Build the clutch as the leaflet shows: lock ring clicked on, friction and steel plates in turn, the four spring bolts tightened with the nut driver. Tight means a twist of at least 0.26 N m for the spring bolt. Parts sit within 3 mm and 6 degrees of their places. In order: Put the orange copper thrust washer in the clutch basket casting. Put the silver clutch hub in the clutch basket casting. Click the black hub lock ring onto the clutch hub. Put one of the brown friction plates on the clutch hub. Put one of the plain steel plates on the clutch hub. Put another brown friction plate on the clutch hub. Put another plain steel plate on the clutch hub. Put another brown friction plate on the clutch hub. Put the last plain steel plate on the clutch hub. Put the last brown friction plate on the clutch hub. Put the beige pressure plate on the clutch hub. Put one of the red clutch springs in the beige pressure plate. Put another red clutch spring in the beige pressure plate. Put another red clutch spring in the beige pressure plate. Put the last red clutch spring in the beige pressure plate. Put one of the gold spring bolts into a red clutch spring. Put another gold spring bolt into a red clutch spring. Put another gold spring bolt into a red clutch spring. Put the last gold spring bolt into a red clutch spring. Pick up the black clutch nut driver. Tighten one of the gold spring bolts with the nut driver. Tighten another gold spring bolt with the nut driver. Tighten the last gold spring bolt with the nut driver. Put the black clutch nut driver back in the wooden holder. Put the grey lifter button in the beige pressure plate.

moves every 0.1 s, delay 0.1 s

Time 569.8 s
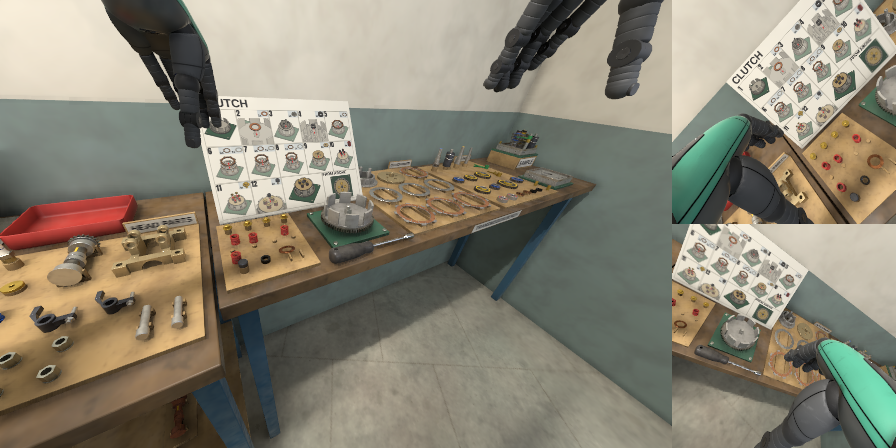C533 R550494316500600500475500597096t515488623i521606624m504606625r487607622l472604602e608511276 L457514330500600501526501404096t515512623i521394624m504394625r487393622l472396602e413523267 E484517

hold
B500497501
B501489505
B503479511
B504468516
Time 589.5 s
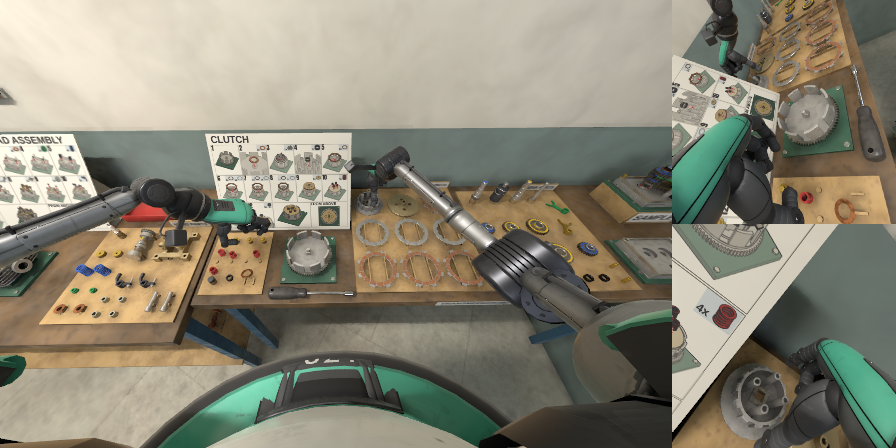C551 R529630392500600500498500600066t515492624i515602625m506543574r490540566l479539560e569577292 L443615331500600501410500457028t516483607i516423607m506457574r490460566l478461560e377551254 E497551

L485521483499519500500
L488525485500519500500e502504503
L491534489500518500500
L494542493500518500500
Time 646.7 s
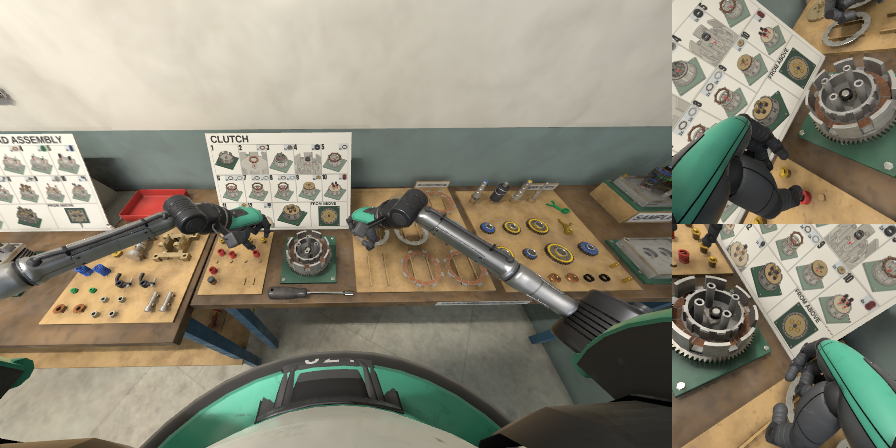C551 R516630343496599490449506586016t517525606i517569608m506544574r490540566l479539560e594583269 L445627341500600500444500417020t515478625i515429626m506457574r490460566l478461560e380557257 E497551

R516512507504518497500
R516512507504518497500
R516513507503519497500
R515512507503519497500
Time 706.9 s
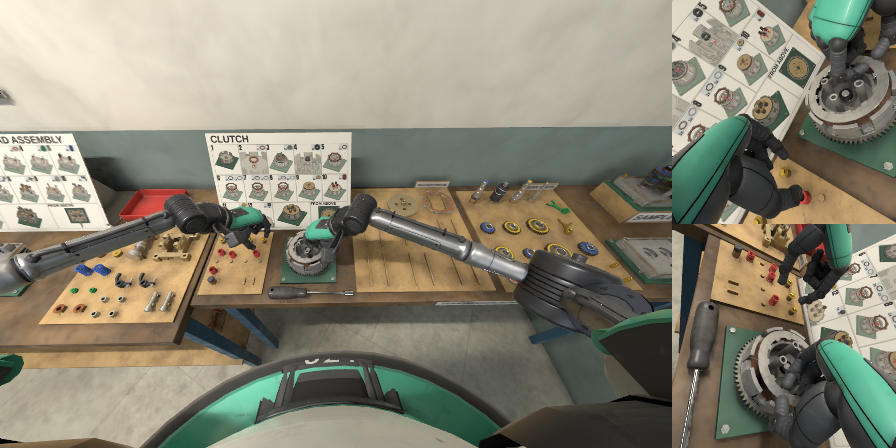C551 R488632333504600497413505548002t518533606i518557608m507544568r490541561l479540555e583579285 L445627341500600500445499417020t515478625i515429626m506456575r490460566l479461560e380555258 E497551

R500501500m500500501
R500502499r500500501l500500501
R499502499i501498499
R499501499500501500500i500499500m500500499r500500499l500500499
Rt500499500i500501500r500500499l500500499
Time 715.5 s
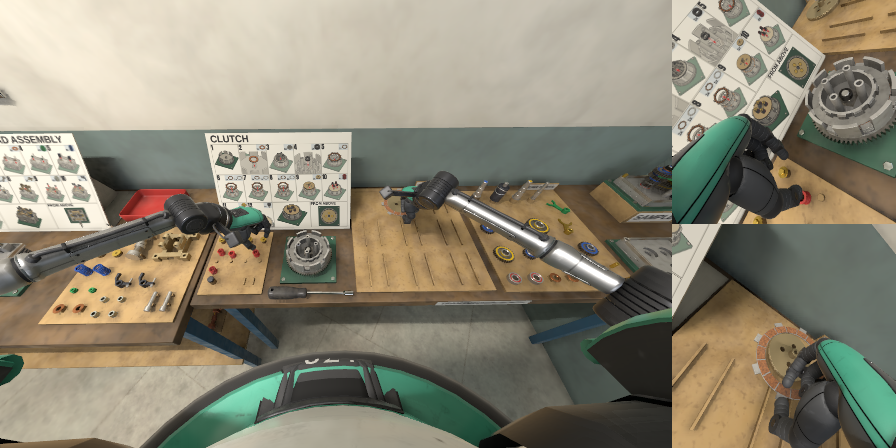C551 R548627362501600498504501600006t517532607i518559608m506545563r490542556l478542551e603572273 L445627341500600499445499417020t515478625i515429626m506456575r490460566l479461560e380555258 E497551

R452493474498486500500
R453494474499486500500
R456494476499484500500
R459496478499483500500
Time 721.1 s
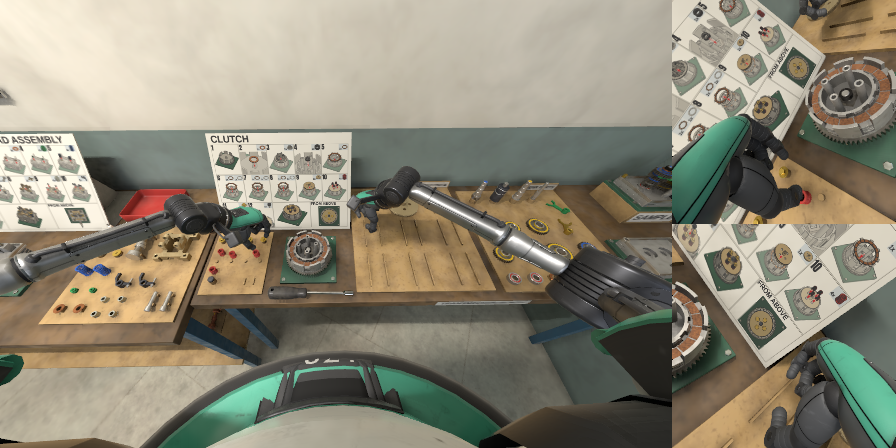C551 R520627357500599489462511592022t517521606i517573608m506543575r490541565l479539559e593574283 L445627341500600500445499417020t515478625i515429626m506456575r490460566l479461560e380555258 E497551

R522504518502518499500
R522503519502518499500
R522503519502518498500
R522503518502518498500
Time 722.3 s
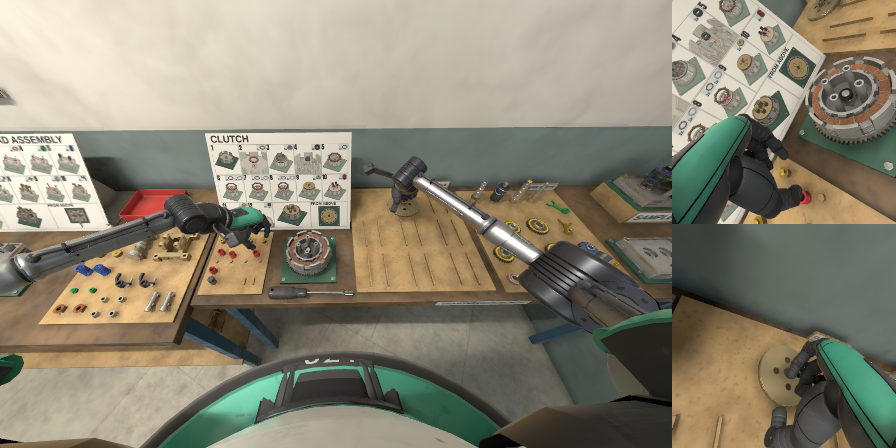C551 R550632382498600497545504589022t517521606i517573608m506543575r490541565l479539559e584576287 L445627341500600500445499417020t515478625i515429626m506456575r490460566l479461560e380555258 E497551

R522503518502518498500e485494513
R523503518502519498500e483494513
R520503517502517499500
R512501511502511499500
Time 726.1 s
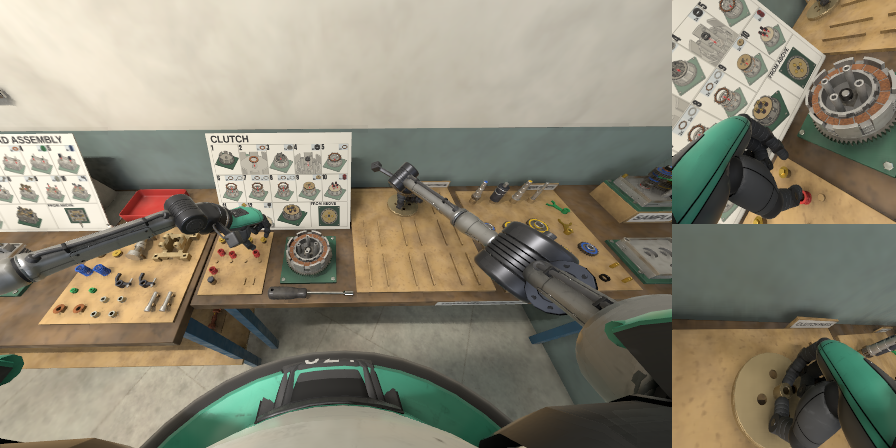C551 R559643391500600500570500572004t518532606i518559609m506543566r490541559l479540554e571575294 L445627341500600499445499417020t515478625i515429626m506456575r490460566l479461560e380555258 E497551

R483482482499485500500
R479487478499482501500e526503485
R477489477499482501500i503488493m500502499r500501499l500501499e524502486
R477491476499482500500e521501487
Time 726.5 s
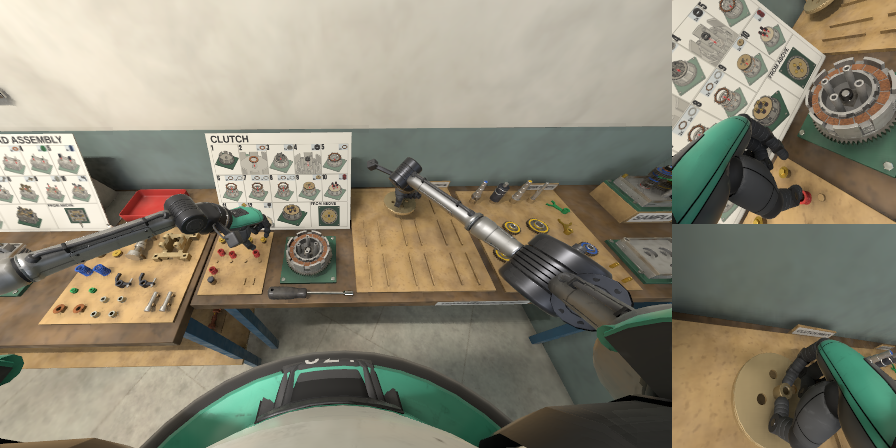C551 R553635384500600500556500583004t518532607i518559609m506543564r490541557l478541552e580576289 L445627341500600500445499417020t515478625i515429626m506456575r490460566l479461560e380555258 E497551

R476492475499481500500
R476490476500481501500
R476491476499481501500
R476490476499482501500
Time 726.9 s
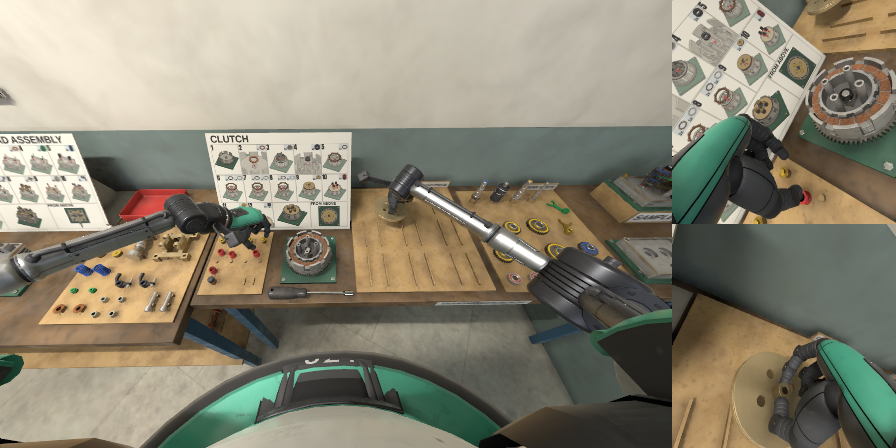C551 R542631373500600501529499596005t518532607i521559609m506545563r490542556l478542551e590576282 L445627341500600499445499417020t515478625i515429626m506456575r490460566l479461560e380555258 E497551

R476491476499482500500
R477491477500481500500
R475492478500481501500
R475492479499482501500
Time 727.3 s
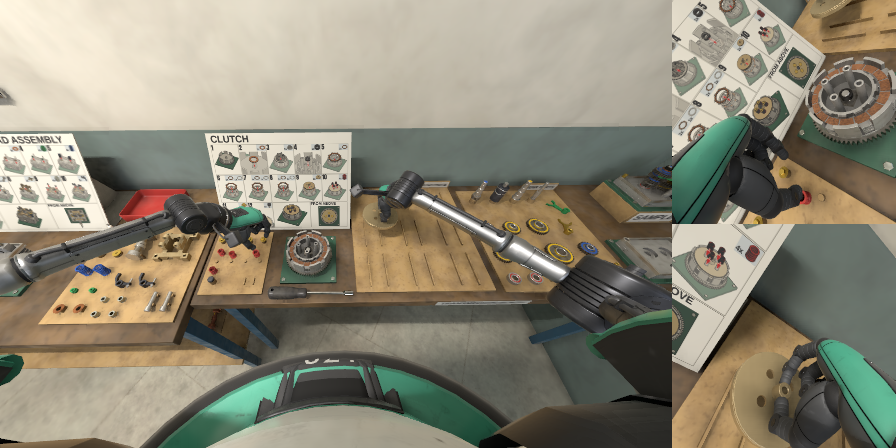C551 R533627364501600500505500600005t518532607i521559609m506545563r490542556l478542551e594576280 L445627341500600500445499417020t515478625i515429626m506456575r490460566l479461560e380555258 E497551

R473493480499482500500
R469494480500482500500
R465495479500482501500t502509495i499488492r499501500e497499504
R461496479500481501500e493499507
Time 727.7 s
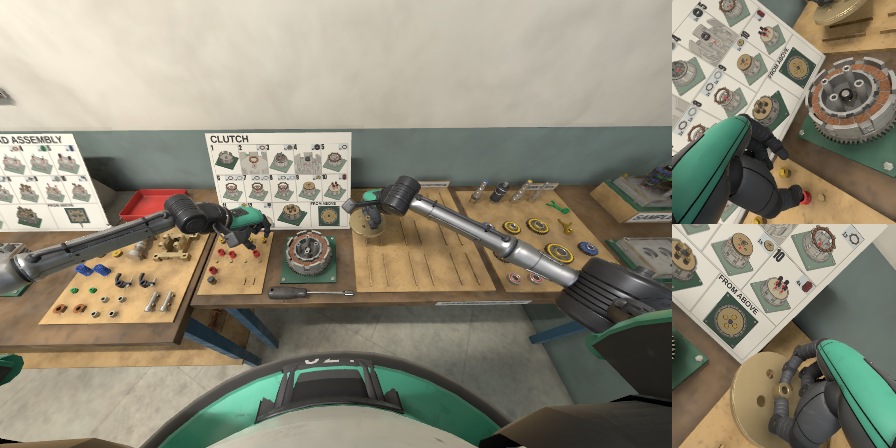C551 R519624354500600501475500597005t518532607i521559609m506545563r490542556l478542551e594576279 L445627341500600500445499417020t515478625i515429626m506456575r490460566l479461560e380555258 E497551

R460496481500482501500
R458497483500482501500
R458499483500482501500
R458499483500482501500
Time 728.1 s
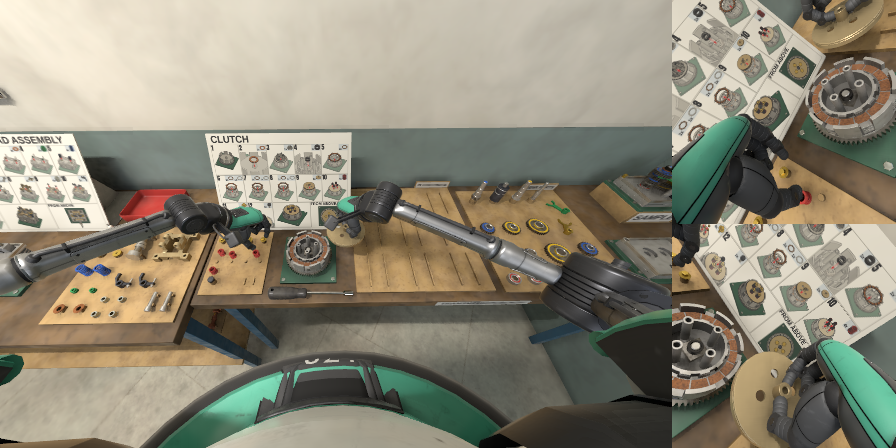C551 R502623346500600501450499587005t519532607i518559608m506545563r490543556l478542551e588577283 L445627341500600500445499417020t515478625i515429626m506456575r490460566l479461560e380555258 E497551

R458499484500482501500
R457500485500484501500
R459500488500487501500
R473500493500493500500
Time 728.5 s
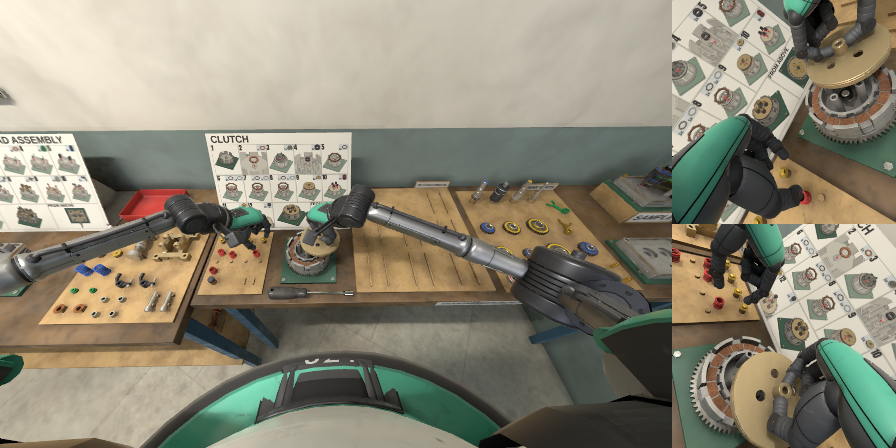C551 R486624340499600501432499573005t519532607i518559608m506545563r489543556l478542551e581578286 L445627341499600500445499417020t515478625i515429626m506456575r490460566l479461560e380555258 E497551

hold
hold
R501499500500500501500
hold
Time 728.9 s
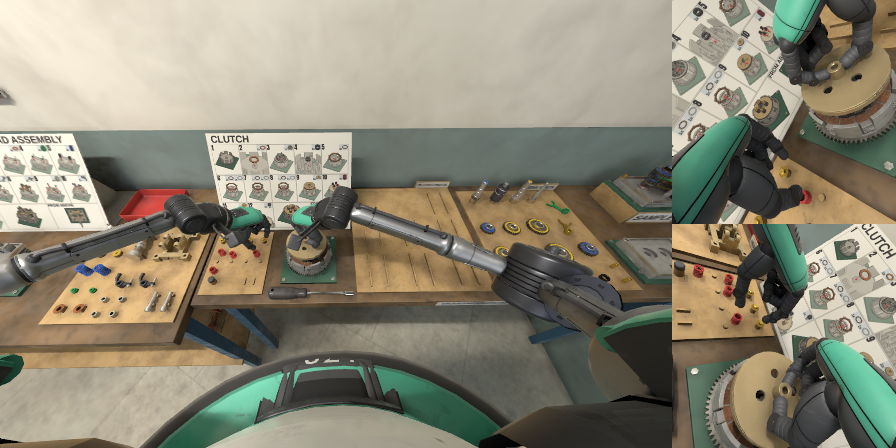C551 R479624338499600501428499569005t519532607i518559608m506545563r489543556l478542551e576579288 L445627341500600500445499417020t515478625i515429626m506456575r490460566l479461560e380555258 E497551

R500499500500499500500
R500500500501493499500e504494505
R500501501502487499500
R501504502502487499500t499509495
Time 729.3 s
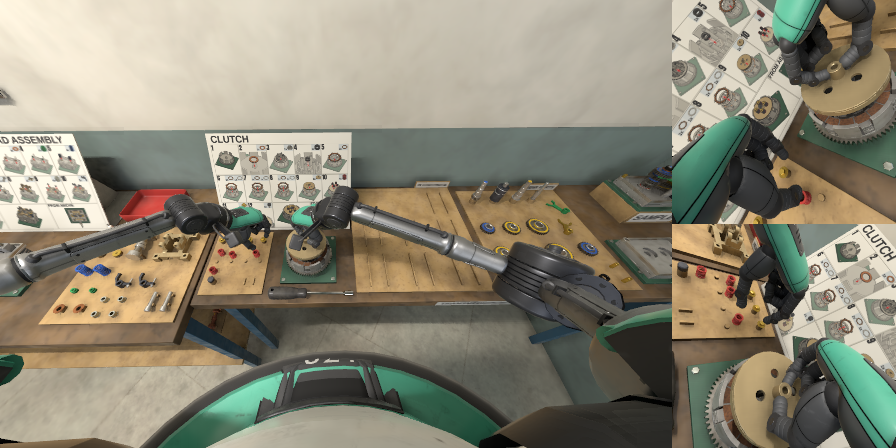C551 R479624338499600501425499566005t519532607i518559608m506545563r489543556l478542551e577578289 L445627341500600500445499417020t515478625i515429626m506456575r490460566l479461560e380555258 E497551

R501506501501491499500
hold
R500501499
hold
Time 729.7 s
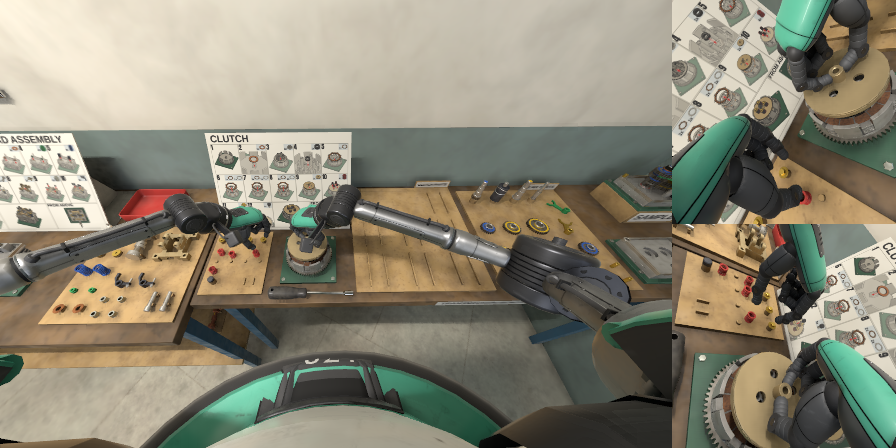C551 R479626339500600503416499555005t519532607i518559608m506545563r489543556l478542551e577576290 L445627341500600500445499417020t515478625i515429626m506456575r490460566l479461560e380555258 E497551

hold
R500500500500503501500
R500502500501505502500
R500503500501504501500
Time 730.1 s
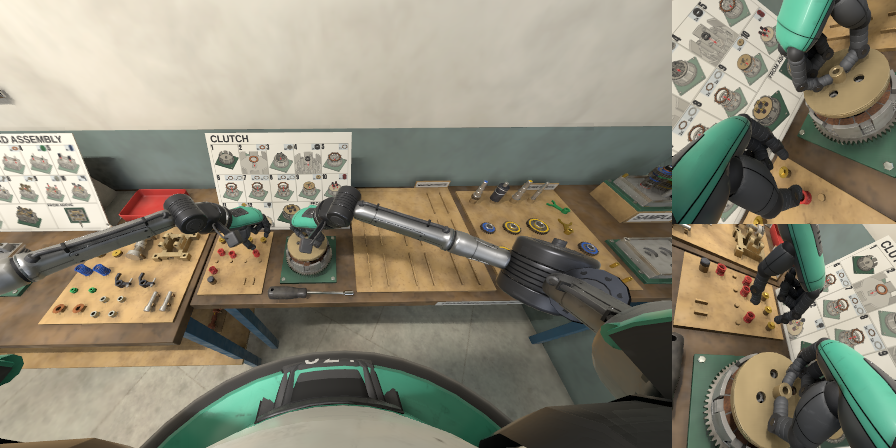C551 R479626339499600503419497558005t519532607i518559608m506545563r490543556l478542551e577577289 L445627341500600500445499417020t515478625i515429626m506456575r490460566l479461560e380555258 E497551

R500504500
R499504499
R500505499
hold
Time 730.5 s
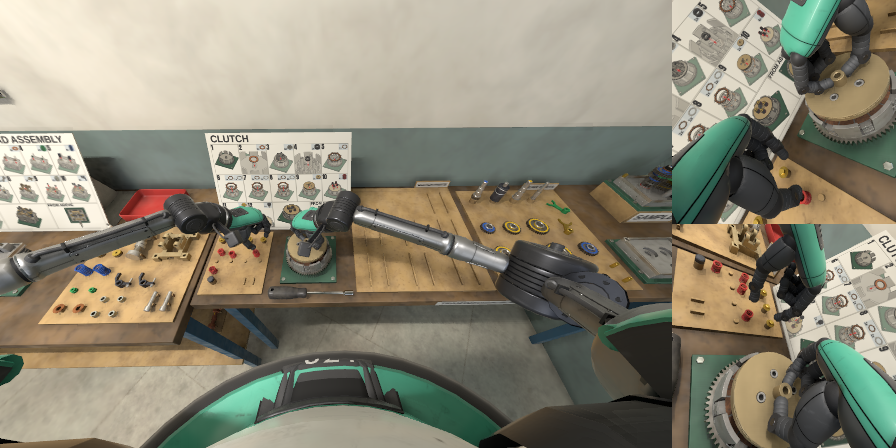C551 R479628339499600504419497559005t519532607i518559608m506545563r489543556l478542551e577578289 L445627341500600500445499417020t515478625i515429626m506456575r490460566l479461560e380555258 E497551

hold
Rt500508496i503487492
hold
Rt499511495i502485490
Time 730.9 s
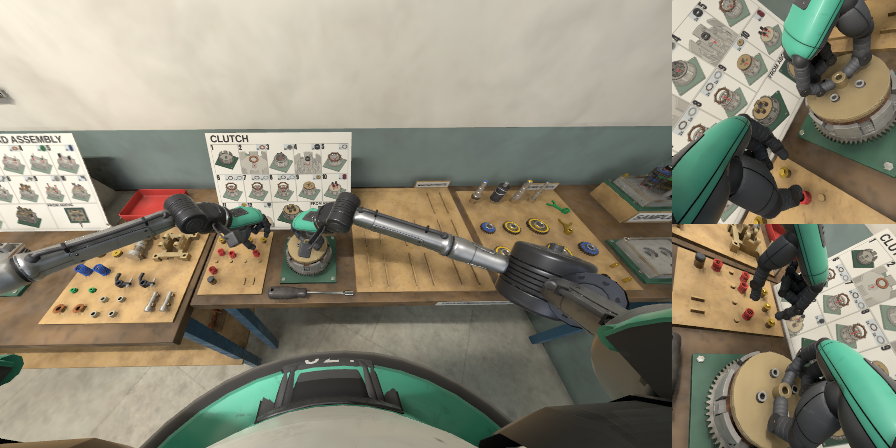C551 R479629339499600504419497559005t519532607i521559609m506545563r490543556l478542551e577578288 L445627341500600500445499417020t515478625i515429626m506456575r490460566l479461560e380555258 E497551

R500503499t500519489i501479484m500500501
R500506499t501522487i501477481
R500508499t502523486i502476481
R500507500t503518490i503480486m500500499
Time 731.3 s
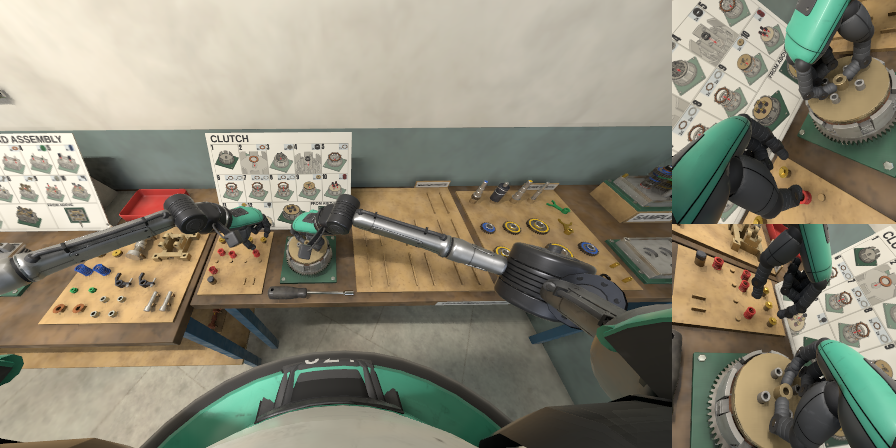C551 R479630339499600504419497559005t517532607i519559608m506545564r489543556l478542551e577579288 L445627341500600500445499417020t515478625i515429626m506456575r490460566l479461560e380555258 E497551

Rt501507497i501492496
R501501500t501499500i501500500m500500499
Rt500498500i501501500
R500501500t500497500i501502500m500500501
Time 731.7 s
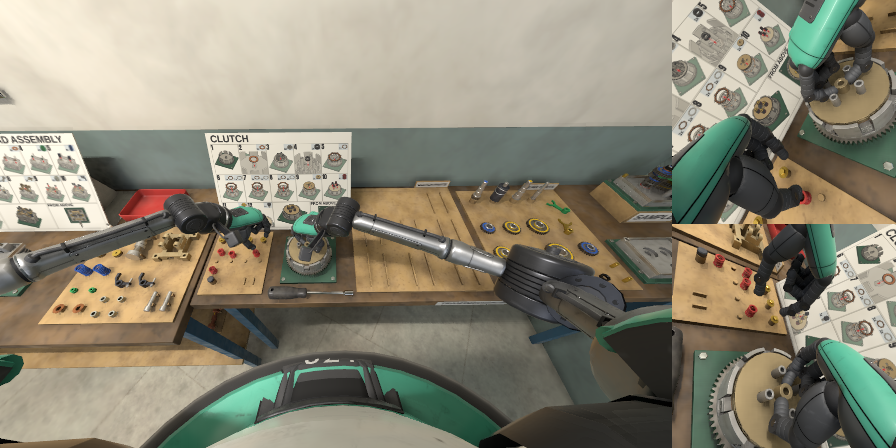C551 R479632339499600504419497559006t518531607i519560609m506545563r489543556l478542551e576579288 L445627341500600500445499417020t515478625i515429626m506456575r490460566l479461560e380555258 E497551

Ri501502500
Rt499494501i500507500m500499502r500499501l500499501
Rt499495499i499507499m500499505r500500503l500500503
Ri498505499m500498507r500498506l500499503
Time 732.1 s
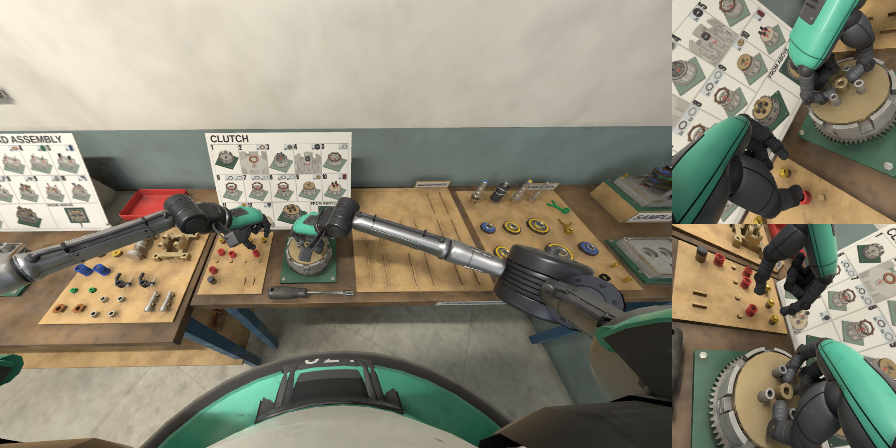C551 R479632339499600504419497559013t517527608i520565609m506545564r490542557l478541551e576579288 L445627341500600500445499417020t515478625i515429626m506456575r490460566l479461560e380555258 E497551

Rt500499499m500499507r500499504l501498506
Ri498500500m500500506r501497504
Ri499500500r501498503l500500503
Rt500502500r500499503l500500502
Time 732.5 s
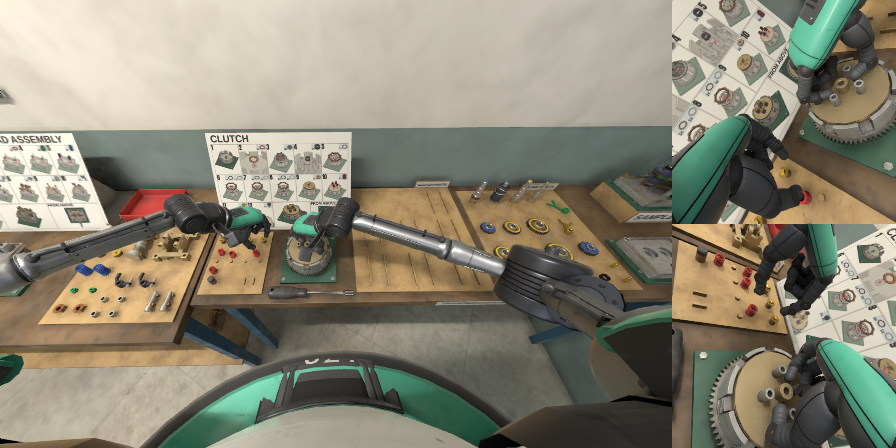C551 R479632339499600504419497559016t517524607i517568608m506544573r490540563l478539558e576579288 L445627341500600500445499417020t515478625i515429626m506456575r490460566l479461560e380555258 E497551

Rm500500501
Rr500501502l501499502
R500496500 L498500500500501500500t500499500i500502500
R502481500 L490503499500507500500t500493499i500508499m500500499r500500499l500500499
R507467502500499501500 L483508499500513500500t500497500i500503500l499500500
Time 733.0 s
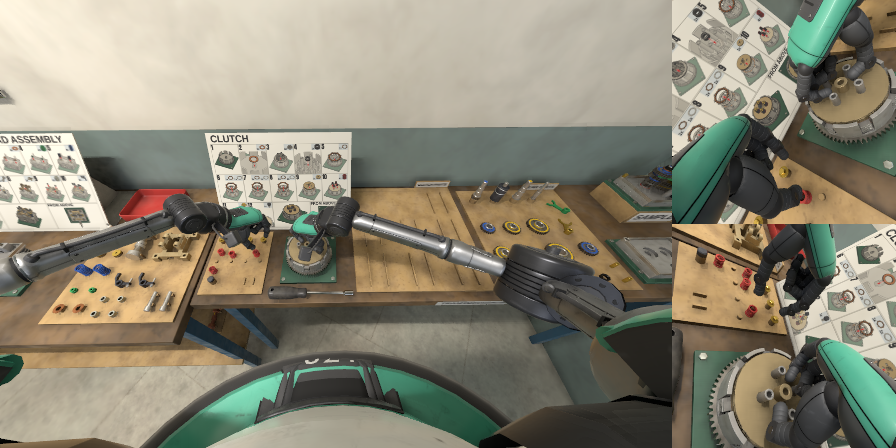C551 R479631339499600504419497559015t517526607i517568608m506543574r490540566l479539560e576579288 L445627341500600500443499418019t515477625i515429626m506456575r490460566l479461560e380555258 E497551

R524472508501495504500 L482517500501512500500t500492498i500508498l500500499
R543488513502490507500 L487524501501508500500t500501500i500498500l500500501
R555498516503488509500 L494518500500504500500m500500501
R557503517503488510500
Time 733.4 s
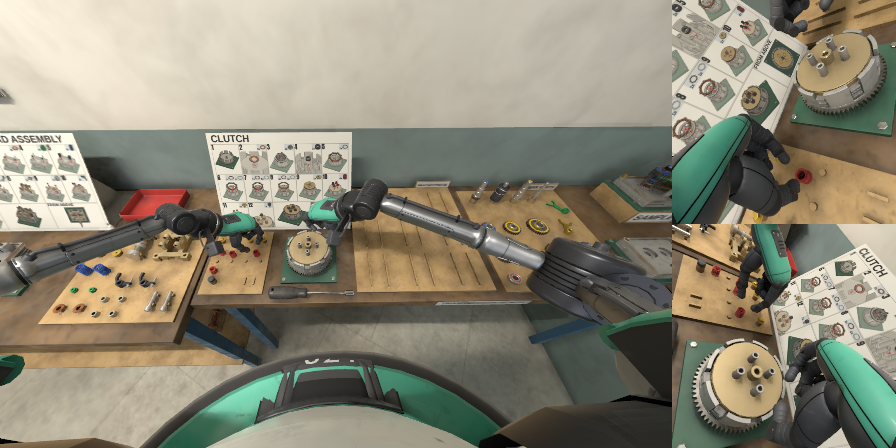C551 R491622343492599506414490551015t517526606i517568608m506543574r490540566l479539560e587574287 L438635341499600500431500427011t515472624i516434625m506456574r490460566l479461560e380555258 E497551

R553513517502492507500 L500500500
R545522515501496504500e518492488
R526517509 Li499500500
R509507504
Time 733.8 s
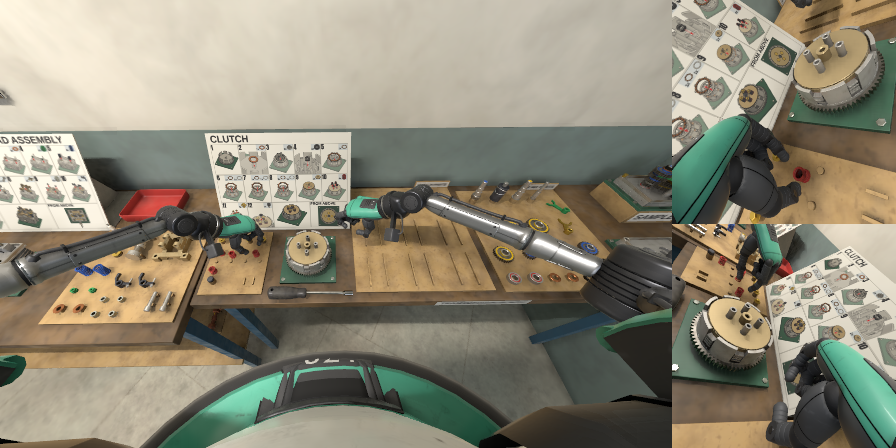C551 R511628350483598508411481542015t517526606i517568608m506543574r490540566l479539560e600569280 L438636341499600500431500428015t515474624i516432625m506456575r490460566l479461560e380556258 E497551

hold
hold
L502506499500501499500
L503512498
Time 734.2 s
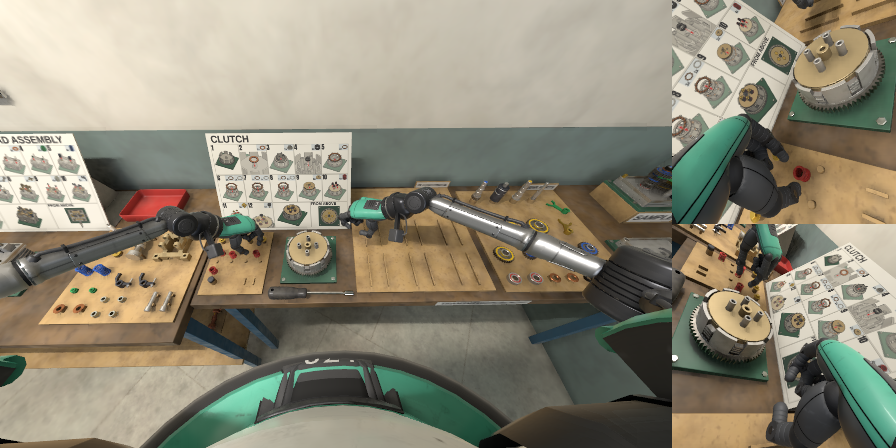C551 R512629350483598508411481541015t517526606i517568608m506543574r490540566l479539560e601569280 L438636341499600500431500428015t515474624i515432625m506456575r490460566l479461560e380556258 E497551

L502516499
L500516500501500500500
L499510500
hold
